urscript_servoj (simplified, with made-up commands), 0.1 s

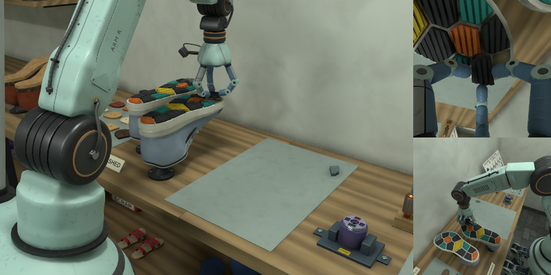R joints -18 18 89 -3 63 22, 474 152 180, 0 0 -100, 100 -5 0, 31, tips 0 -25 133, 21 12 132, -18 10 132. Torso joints 184. Base. Camera -301 -620 542, 63 66 -41, 72 -70 0
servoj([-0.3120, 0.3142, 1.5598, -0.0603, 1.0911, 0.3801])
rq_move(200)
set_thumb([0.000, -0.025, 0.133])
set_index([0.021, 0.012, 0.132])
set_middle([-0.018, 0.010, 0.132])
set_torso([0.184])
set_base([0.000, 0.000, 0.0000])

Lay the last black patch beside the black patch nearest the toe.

servoj([-0.3073, 0.3203, 1.5676, -0.0597, 1.0771, 0.4069])
rq_move(227)
set_thumb([0.000, -0.020, 0.129])
set_index([0.014, 0.006, 0.128])
set_middle([-0.014, 0.006, 0.129])
set_base([0.000, 0.000, -0.0001])
